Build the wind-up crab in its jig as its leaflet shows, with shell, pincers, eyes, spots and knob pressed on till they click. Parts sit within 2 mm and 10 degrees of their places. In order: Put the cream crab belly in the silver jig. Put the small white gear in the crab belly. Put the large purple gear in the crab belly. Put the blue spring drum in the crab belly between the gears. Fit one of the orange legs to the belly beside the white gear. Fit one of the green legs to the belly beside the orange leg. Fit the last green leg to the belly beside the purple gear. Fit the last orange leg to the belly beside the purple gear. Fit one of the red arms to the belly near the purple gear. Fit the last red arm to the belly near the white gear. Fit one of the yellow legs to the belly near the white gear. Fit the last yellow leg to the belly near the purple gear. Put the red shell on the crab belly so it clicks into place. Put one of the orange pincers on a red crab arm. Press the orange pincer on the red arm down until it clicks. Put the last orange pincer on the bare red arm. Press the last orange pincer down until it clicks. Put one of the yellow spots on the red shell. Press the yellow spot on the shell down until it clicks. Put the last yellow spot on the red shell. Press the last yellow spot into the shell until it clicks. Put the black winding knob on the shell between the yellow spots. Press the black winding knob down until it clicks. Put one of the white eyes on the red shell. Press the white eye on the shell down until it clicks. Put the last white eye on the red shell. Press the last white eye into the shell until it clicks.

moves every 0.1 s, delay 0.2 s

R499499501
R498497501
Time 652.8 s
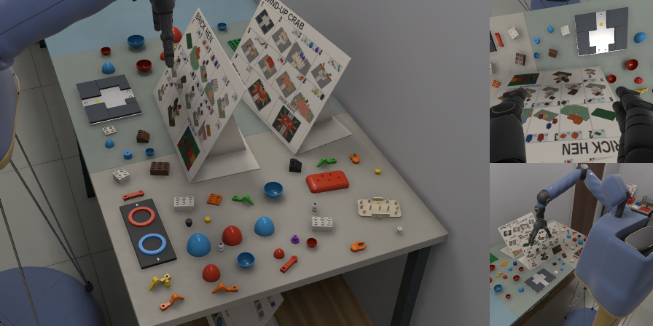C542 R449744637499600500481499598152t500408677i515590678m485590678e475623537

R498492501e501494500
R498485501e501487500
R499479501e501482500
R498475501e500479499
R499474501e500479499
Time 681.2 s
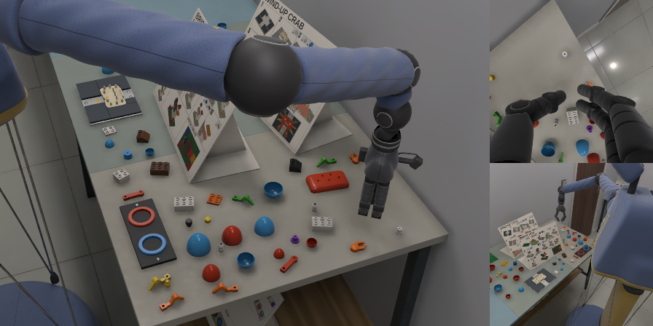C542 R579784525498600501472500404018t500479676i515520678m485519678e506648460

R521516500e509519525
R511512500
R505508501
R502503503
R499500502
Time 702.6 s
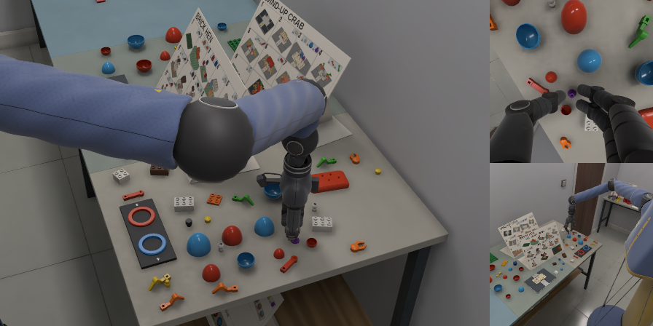C542 R530795518499600501508500600018t500479677i515519678m485519678e487657431

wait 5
R498497499
hold
hold
hold
R499501501
R500503501
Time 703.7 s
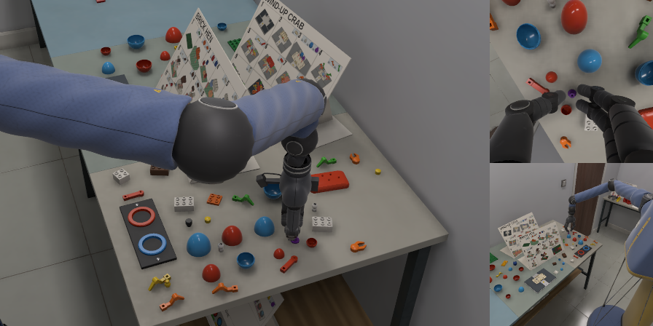C542 R530794518500600501508499600018t500479677i515519678m485519678e487657431

R500506501
R500509501
R499510500
R499509500
R499505501
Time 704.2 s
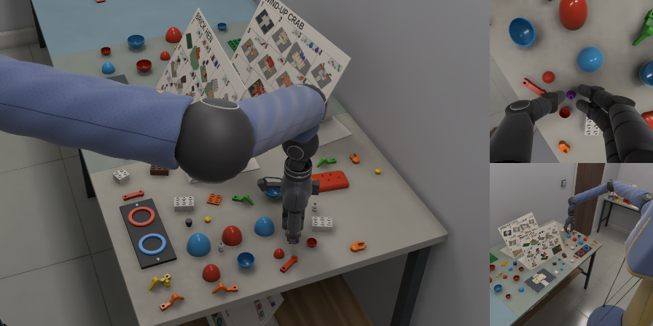C542 R530799518499600500508500600018t500479677i515519678m485519678e488659432

R499502501
R498500500
hold
hold
hold
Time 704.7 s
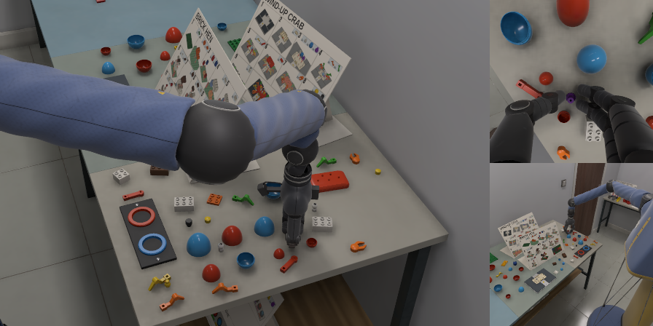C542 R530802518500600500508500600018t500479677i515519678m485519678e488660434

Rt500505500i500496500m500494500
R498499500
Rt500505500i500496500m500494500
R498498500t500504500i500495500
Rt500502499i500499500m500498499
Rt500502499i500499500m500497499
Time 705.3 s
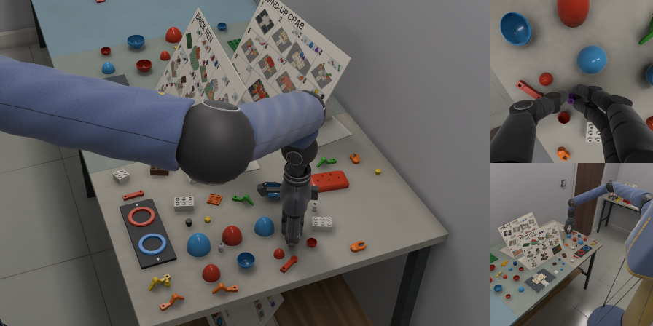C542 R530802518500600501508500600008t500484677i515515678m485513678e488660433

Rt500502499i500499500
hold
hold
hold
hold
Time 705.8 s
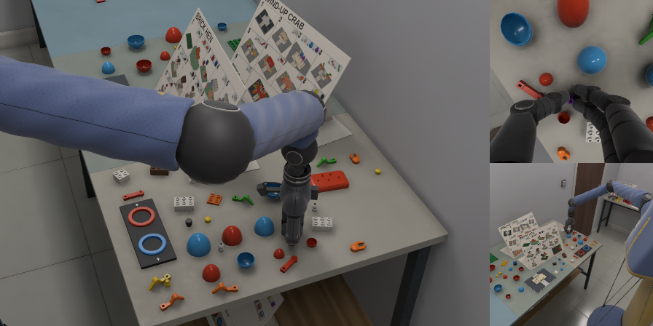C542 R530802518500600501508499600005t500486676i515513678m485513678e488660433

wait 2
R499497500
R498494500
R497489501
R495483502
R489476504
R480470507e499488495
R470468512
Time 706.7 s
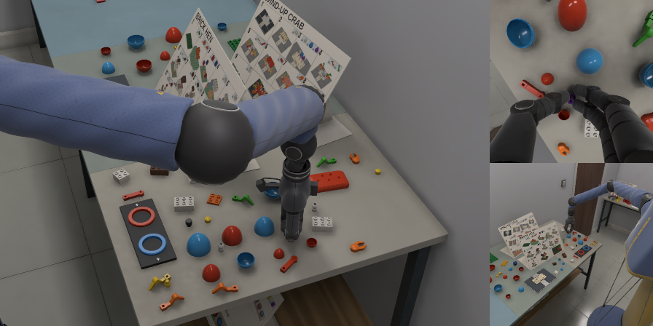C542 R529796519500600501508499600005t500486676i515513678m485513678e487658431

R461468517499501500500
R452471522
R448474526
R445479528500501501500e504495514
R444484531501501501500
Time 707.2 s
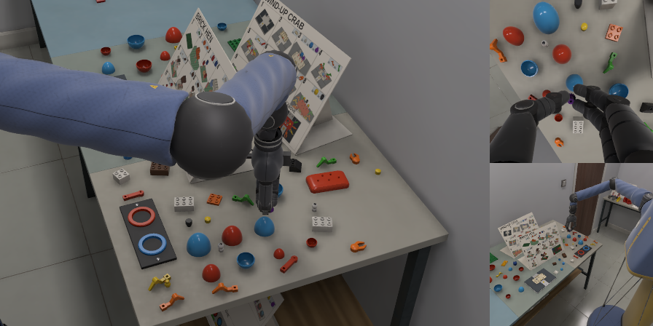C542 R512781526501600501509499600005t500486676i515513678m485513678e487653429

R445488534501501501500e506499524
R446491536501501501500e507500532
R447495539501501502500
R449498541e507502545
R452501543500501501500e506502553
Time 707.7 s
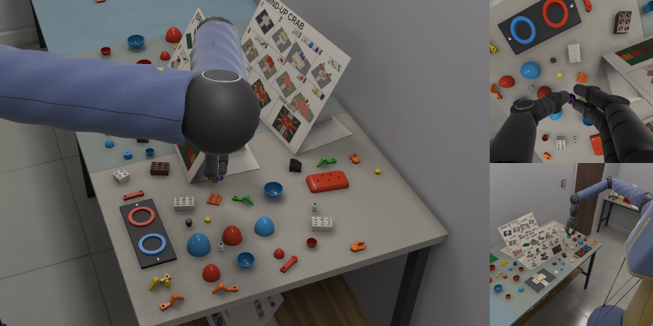C542 R479773547500600503511497599005t500486676i515513678m485513678e491652447

R453502546
R456502549
R458502550500501501500e497508562
R460501551e494506562
R461501553e491504562
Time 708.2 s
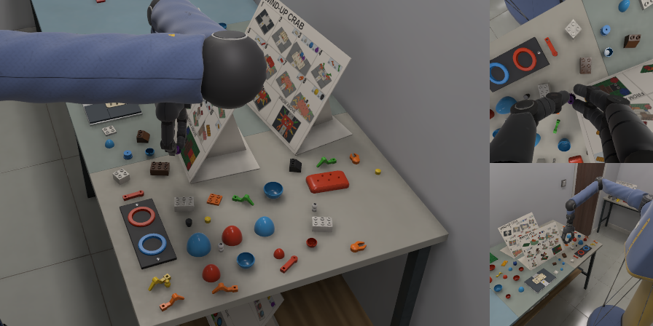C542 R456775569499600502512498599005t500486676i515513678m485513678e493654473

R464501553500501500500
R465499555
R465502554e481509559
R466503554500501500500e478506558
R467504555e475508557
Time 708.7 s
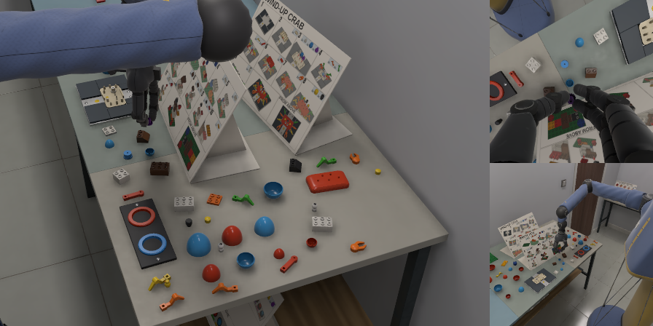C542 R435776599499600501514499599005t500486676i515513678m485513678e486657510

R467506555e472506556
R468509553500500499500e467493559
R470510551e465494556
R472513546501501499500e468507544
R476516540e471515536
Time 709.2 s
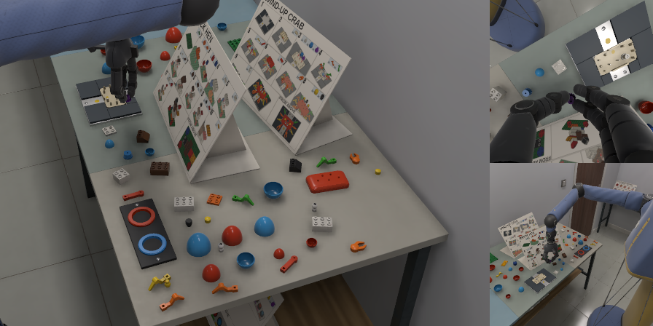C542 R417780630499600500515501599005t500486676i515513678m485513678e471657544

R482517530e477516526
R487517522501500500500e483516517
R492513513e489513510
R495510506e493510506
R497506503e497505502
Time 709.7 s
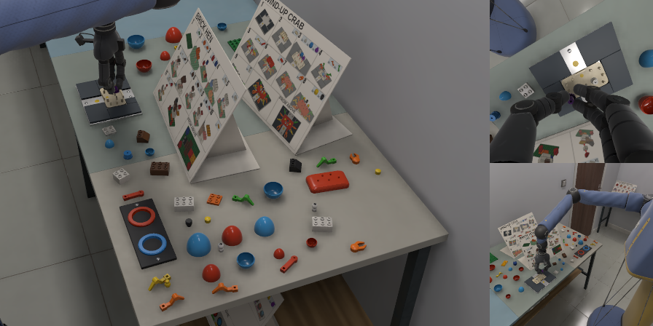C542 R406789651499600499516501599005t500486676i515513678m485513678e455663563

R498503501
hold
hold
hold
hold
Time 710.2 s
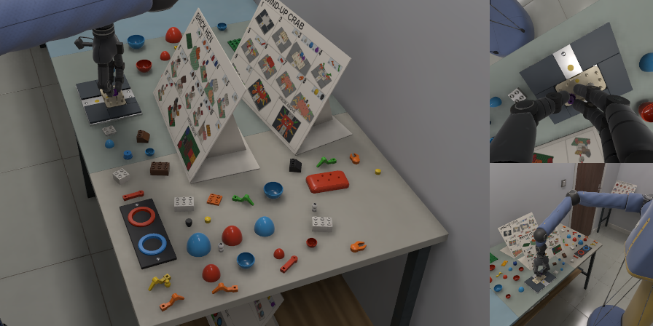C542 R405793653499600500516500599005t500486676i515513678m485513678e453665565

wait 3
R499500501
R500502502
R500504502501500499500
R500505502
R499505501
R499505500
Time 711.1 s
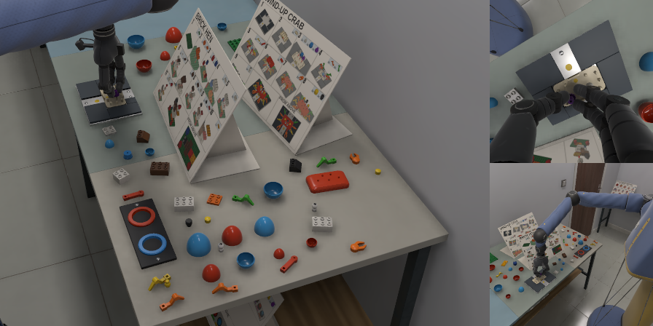C542 R406795654500600501516499599005t500486676i515513678m485513678e453666565

R499504500
R499502500
hold
hold
hold
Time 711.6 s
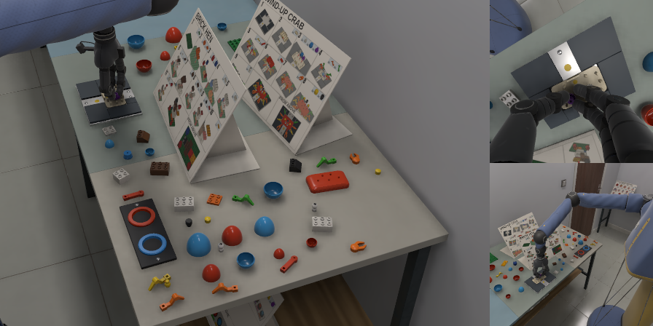C542 R405797654500600501516499599004t500486676i515513678m485512678e453668566

hold
hold
R499500499
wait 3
Rt500501500m500499500
Rt500499500m500500501
Rt500498500i500502500m500502500
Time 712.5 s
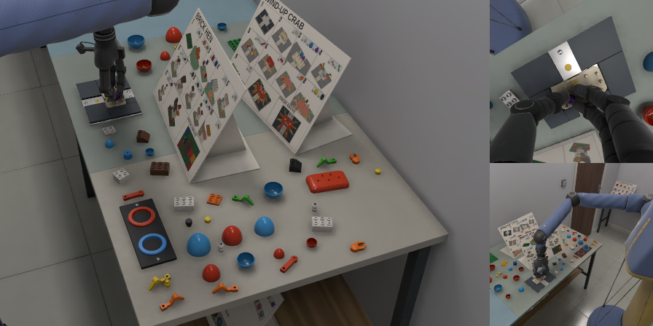C542 R406797654500600501516499599004t500486676i515513678m485512678e453668566

Rt500497500i500503500m500503500
R499500500i500503500m500504500
Rt500499500
hold
Ri500501500m500504501
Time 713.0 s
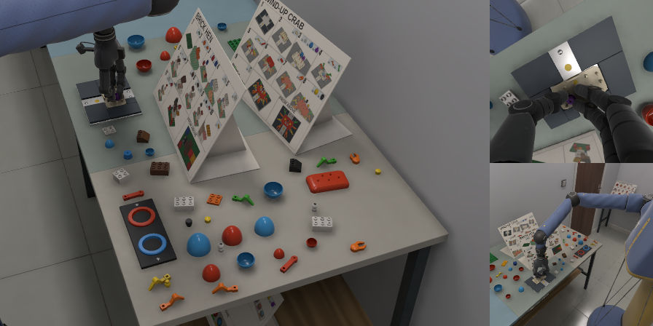C542 R406797654500600501516499599009t500483676i515515678m485513677e453668566

R499498500m500505501
R499496500
R499494500m500504501
R499491500m500503501
R499491500m500501500
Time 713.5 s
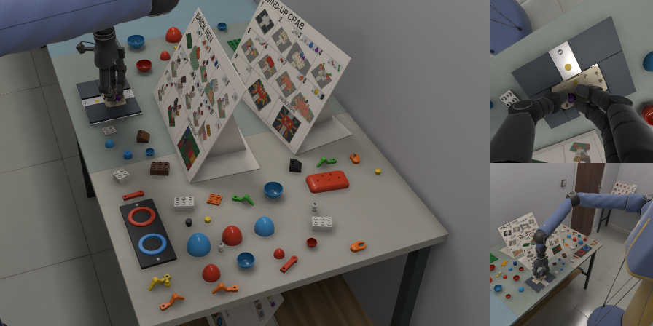C542 R406797654500600501516499599011t500482676i515516678m485516678e453667565

R498493500t500499500m500499500
R498496500
hold
hold
hold
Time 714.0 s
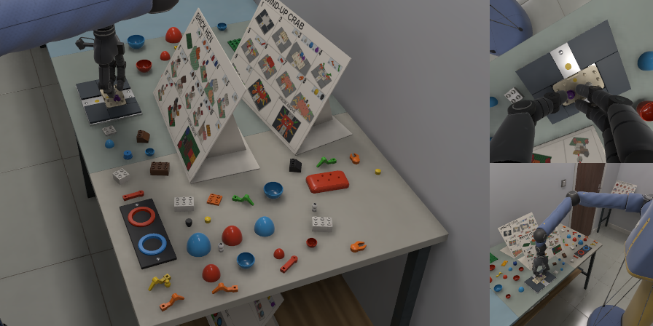C542 R406793654500600501516499599013t500482676i515516678m485518678e453666565

R499497500t500492500i500509500m500508500
R499494499
R499490497
R500486494
R502482487500499500500t500499500
R505479478e515485485
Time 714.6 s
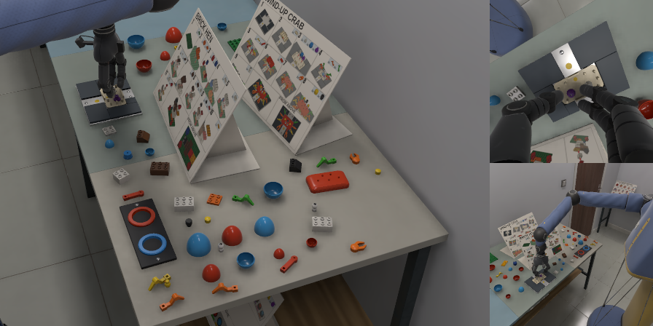C542 R406791653500600501516499599028t500474676i515524678m485524678e454665565

R508480465499499500500
R510484454499498500500
R512491445499498500500
R514497441499498500500e530495456
R514504441499498500500e527500456
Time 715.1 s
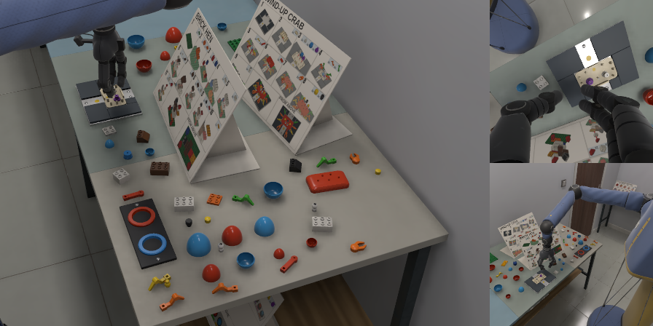C542 R410782638500600501513499599029t500473676i515525678m485525678e465657552

R513509442499497500500e524506456
R512513448e520506460
R510517455498499501500
R508518464498499501500
R506517474499499500500
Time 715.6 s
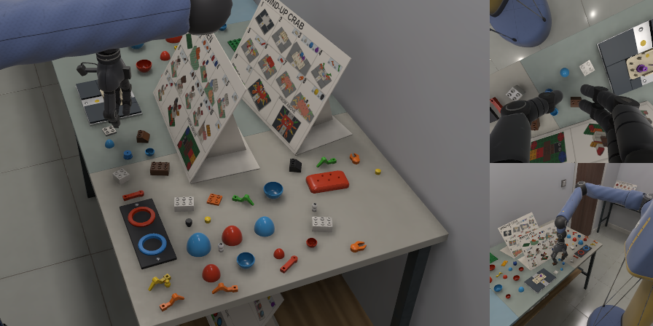C542 R418785606501600502509498600029t500473676i515525678m485525678e479657528

R503514483
R501510491
R500506495
R500502498
hold
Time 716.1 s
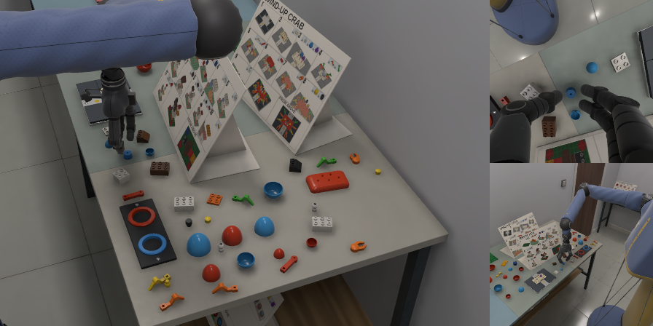C542 R421794593500600500508500600029t500473676i515525678m485525678e483663518

hold
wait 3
R498498501
hold
R498499500
hold
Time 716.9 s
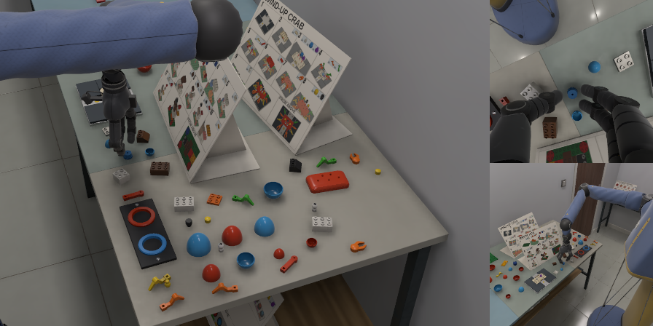C542 R421794592500600500508500600029t500473676i515525678m485525678e483664517

hold
R499501500
R499503501
R499507502
R499510502
R499511501e500506499
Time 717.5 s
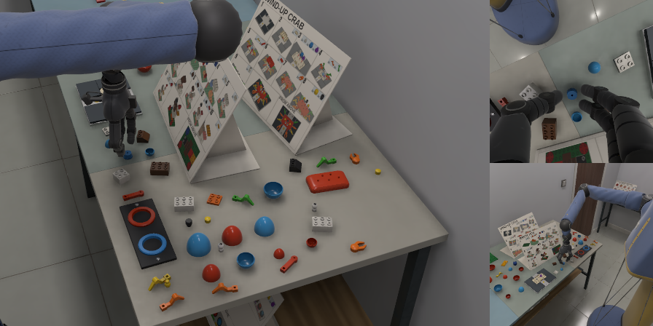C542 R421795592500600500508500600029t500473676i515525678m485525678e483664518

R499510500e500505499
R499506500
R499503499
R499501500
hold
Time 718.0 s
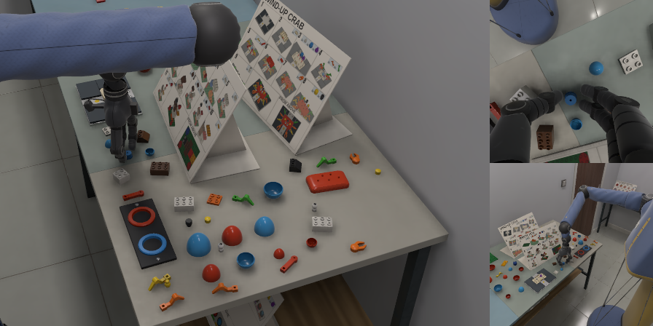C542 R421801593500600500508500600029t500473676i515525678m485525678e482667519

hold
hold
Rt500505500i500495500m500494500
hold
Rt500505500i500495500m500494500
Rt500505500i500495500m500496500
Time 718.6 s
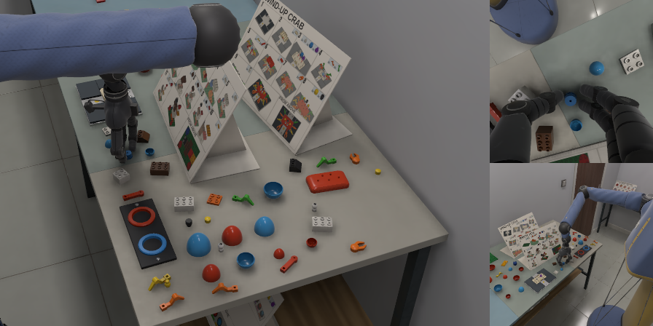C542 R421802593500600500508500600024t500476676i515523678m485522678e482668519

Rt500502499i500499499m500498499
Rt500502499i500498499m500497499
Rt500503499i500498500m500496499
hold
Rt500502500i500499500
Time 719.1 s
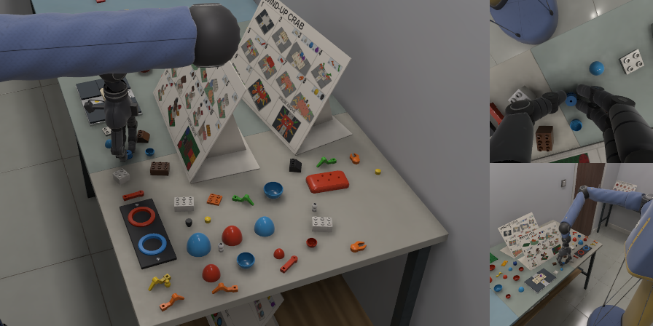C542 R421802593500600500508500600016t500480676i515518677m485518678e482668519

hold
hold
R499497500t500503499
R499495500
R498490501
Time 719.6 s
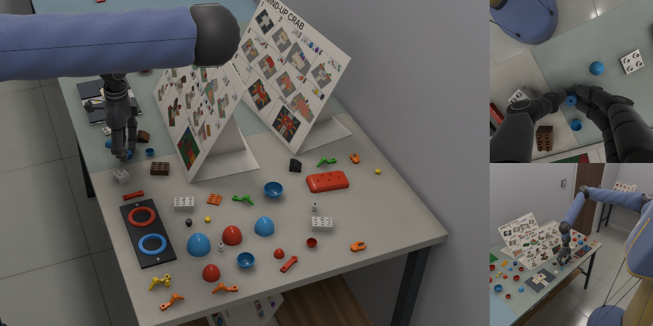C542 R421802593500600500508500600015t500480676i515517677m485518678e482668519

R498485503
R497478508500499500500
R494472516e498483510
R491469527e493481521
R489468537500499500500e489482528
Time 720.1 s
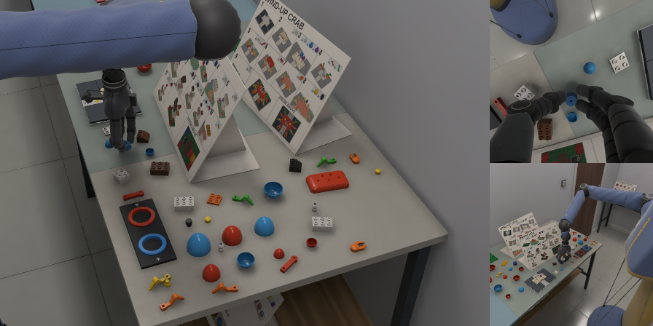C542 R421794596500600500507500600014t500481676i515517677m485518678e483664519

R487472546e485485534
R485478552500499500500e481492538
R484487555500498500500e477495541
R483494557
R483502556501499499500
